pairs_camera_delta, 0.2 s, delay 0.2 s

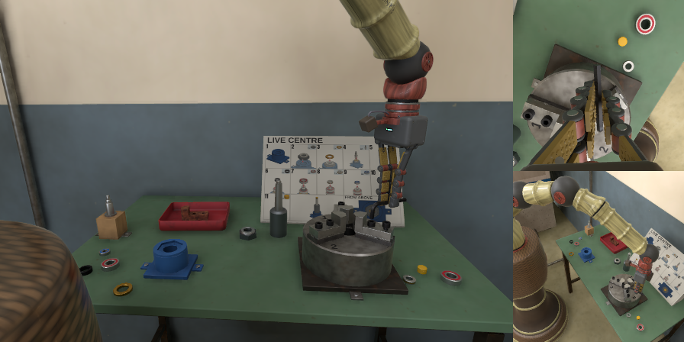R 293 58 666, 1 96 28, 37 26 -89, 6. Base. Camera 1168, -1 -96 -28

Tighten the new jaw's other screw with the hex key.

position x=+19 y=-4 z=-26 rotation rx=+0.7 ry=+23.1 rz=+5.5 grip=-6 | base forward=+0 left=+0 turn_left=+0.0
